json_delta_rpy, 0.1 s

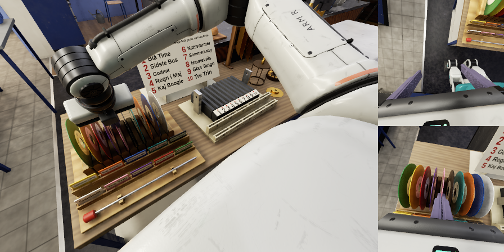R 525 -87 948, 46 -7 -88, -15 -99 0, 1. L 270 280 1062, 0 0 -100, 12 -99 0, 128. Base. Head -41 49. Camera 130 -51 1303, 50 -43 -75, -65 -76 0

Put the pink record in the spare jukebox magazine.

{"right": {"position": {"x": -3.5, "y": 0.5, "z": 13.2}, "grip": 0.00}}
